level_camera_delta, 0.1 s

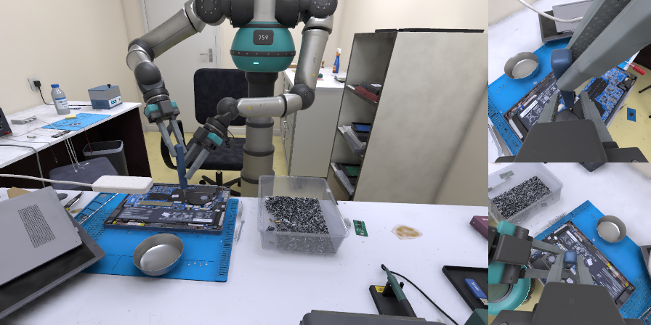R -180 288 619, 38 82 -43, -76 1 -65, 19. L -169 356 623, -54 70 -47, -66 0 75, 36. Camera 472, 0 46 89, 100 -1 0

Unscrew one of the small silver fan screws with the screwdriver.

R500500500500500500482 L499503498500500500500
